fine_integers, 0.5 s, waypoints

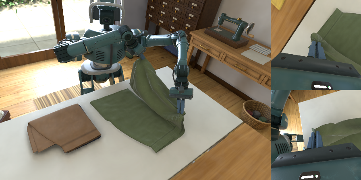R 319 132 1087, -15 61 -78, 97 25 1, 4. L 649 232 948, 46 -4 -89, -69 -65 -32, 6. Base. Camera 1176 -320 1639, -68 35 -64, 37 92 12
31858,13182,108711,-15678,-20196,-5580,388,64918,23171,94769,-26365,12266,-6674,596,0,0,0

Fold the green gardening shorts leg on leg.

31575,13973,108912,-15672,-20177,-5610,88,64702,23970,95187,-26349,12248,-6632,721,-9,20,1
